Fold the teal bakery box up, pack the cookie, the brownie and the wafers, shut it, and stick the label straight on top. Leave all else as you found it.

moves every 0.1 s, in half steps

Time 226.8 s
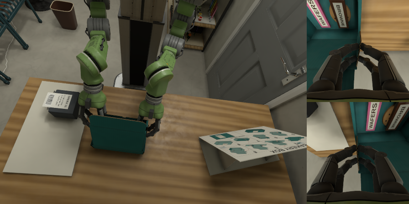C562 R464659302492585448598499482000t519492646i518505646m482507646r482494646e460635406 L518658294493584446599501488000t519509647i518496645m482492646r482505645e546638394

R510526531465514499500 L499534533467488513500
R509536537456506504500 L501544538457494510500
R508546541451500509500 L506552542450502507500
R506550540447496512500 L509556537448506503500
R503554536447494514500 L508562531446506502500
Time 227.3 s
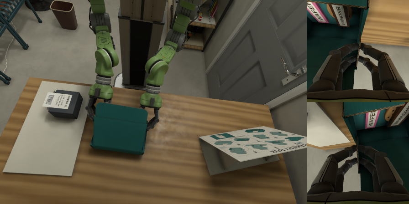C562 R466666309486563424597494477000t519492646i518505646m482507646r482494646e456647432 L518666301490563423599506492000t518509647i518496645m482492646r482505645e555652419

R502556530450494515500 L508562527448504501500
R503548522458496514500 L507556521458504500500
R504536514469496510500 L506544515467504499500
R503520508482498505500 L503528508482504499500
Li500524487m500521489r500479488
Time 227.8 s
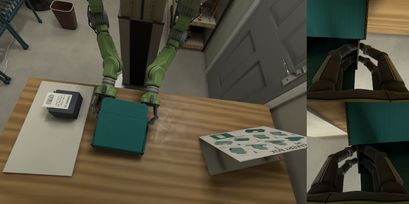C562 R466677315485530406598496483000t519492646i518506646m482507646r482494645e451654446 L519676306486529405599504487000t519508647i518495645m482493646r482506645e562658434

R502500500498500500500
hold
R500498500t500514494i500484492m500482491r500516493 Lt500487494i500518491m500516493r500483492
R500494500t500505498i500494498m500494497r500506498 L502502502t500495498i500507498m500505498r500494498
R502488500t500499500i500501500m500501500r500499500 L502498502t500501500i500499500m500499500r500501500
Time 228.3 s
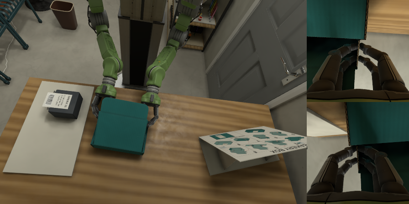C562 R466677315485530406598496483000t519492647i518506646m482508647r482493646e451655446 L519676306486529405599504486000t519508647i518494646m482492646r482507646e562658435

R502486500t500499500i500501500m500501500 L502494500t500501500r500501500
R501486504t500498499i500502499m500501499r500498499 L501490504t500502499i500499499m500498499r500501499
R503482522i500502499m500502499r500498499 L503484524500500498500t500502499i500498499m500498499r500501499
R506480542t500495499i500507500m500506500r500494500 L506480542t500505500i500494500m500494500r500505500
R503478550504500499500t500489500i500512501m500511501r500487501 L511478549504500497500t500511500i500487501m500489501r500513500
